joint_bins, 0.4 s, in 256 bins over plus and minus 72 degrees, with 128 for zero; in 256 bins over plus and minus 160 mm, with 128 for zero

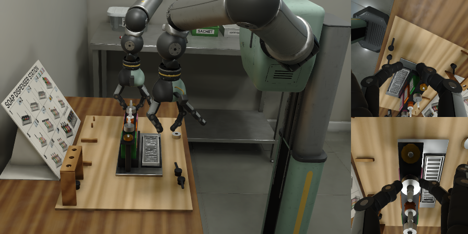R joints 103 19 -111 100 -72 9 -15, 511 -73 164, 1 -1 -100, -100 -8 -1, 25, tips 0 -21 143, 23 84 143, 0 22 147, -23 78 145. L joints 133 51 -128 135 -70 16 7, 396 250 251, 0 0 -100, 94 33 0, 21, tips 0 20 145, 23 -102 129, 0 -19 147, -23 -103 129. Torso joints 838. Base. Camera 453 1257 764, -7 -90 -43, -100 5 6

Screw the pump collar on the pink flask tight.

128 128 128 128 128 128 128 57 128 111 134 128 126 129 128 154 140 128 129 128 128 128 128 128 128 128 128 44 128 128 128 128 128 128 128 128 128 128 128 128 128 128 128 128
